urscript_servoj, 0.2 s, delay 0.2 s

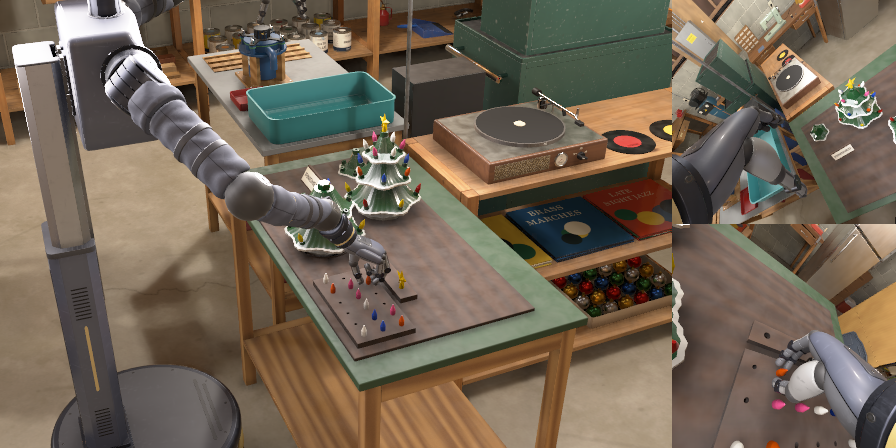R joints 45 53 -85 87 18 -43 82, 536 -330 838, 0 0 -100, 98 -21 0, 18, tips 15 30 124, 23 63 125, 6 63 125, -10 41 66, -21 39 59. L joints 83 54 -52 115 68 -100 51, 520 241 1308, 0 0 -100, -100 0 0, 96, tips 15 12 123, 21 -106 124, 4 -106 125, -13 -107 122, -28 -104 102. Torso joints 854. Base. Camera -143 -1928 2037, 30 80 -52, 94 -35 -1
servoj([0.7803, 0.9264, -1.4799, 1.5133, 0.3089, -0.7501, 1.4338]) # right
rq_move(207) # right
set_thumb([0.015, 0.030, 0.124]) # right
set_index([0.023, 0.063, 0.125]) # right
set_middle([0.006, 0.063, 0.125]) # right
set_ring([-0.010, 0.041, 0.066]) # right
set_little([-0.021, 0.039, 0.059]) # right
servoj([1.4439, 0.9378, -0.9034, 2.0078, 1.1820, -1.7481, 0.8859]) # left
rq_move(0) # left
set_thumb([0.015, 0.012, 0.123]) # left
set_index([0.021, -0.106, 0.124]) # left
set_middle([0.004, -0.106, 0.125]) # left
set_ring([-0.013, -0.107, 0.122]) # left
set_little([-0.028, -0.104, 0.102]) # left
set_torso([0.854])
set_base([0.000, 0.000, 0.0000])

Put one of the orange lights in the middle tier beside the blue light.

servoj([0.7804, 0.9259, -1.4803, 1.5123, 0.3088, -0.7504, 1.4335]) # right
rq_move(235) # right
set_thumb([0.015, 0.035, 0.124]) # right
set_index([0.023, 0.058, 0.125]) # right
set_middle([0.006, 0.058, 0.125]) # right
set_ring([-0.010, 0.041, 0.065]) # right
servoj([1.4444, 0.9363, -0.9040, 2.0066, 1.1814, -1.7485, 0.8858]) # left
set_base([0.000, 0.000, 0.0004])
